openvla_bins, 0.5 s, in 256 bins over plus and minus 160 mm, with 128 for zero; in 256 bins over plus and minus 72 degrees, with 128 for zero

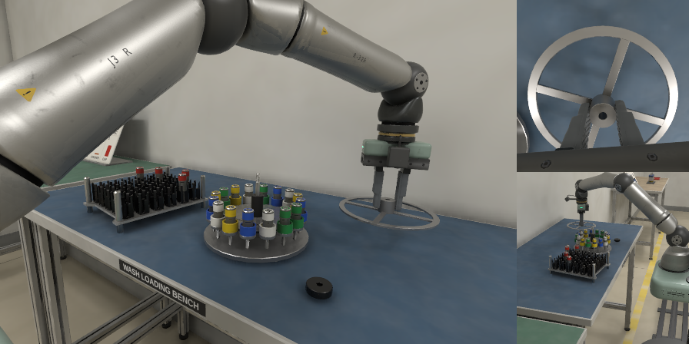R 255 60 532, -3 98 21, 96 8 -25, 28. Camera 243, 3 -98 -21

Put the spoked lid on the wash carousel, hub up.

55 79 118 128 127 128 45
